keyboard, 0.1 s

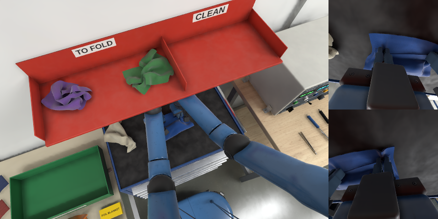R 60 971 447, 0 100 0, 89 0 45, 10. L -65 970 371, 0 100 0, 89 0 45, 7. Base. Camera 991, -2 90 44, 100 2 0

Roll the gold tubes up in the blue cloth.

R> r4 i2 j1 x2 L> r4 i1 j1 x1
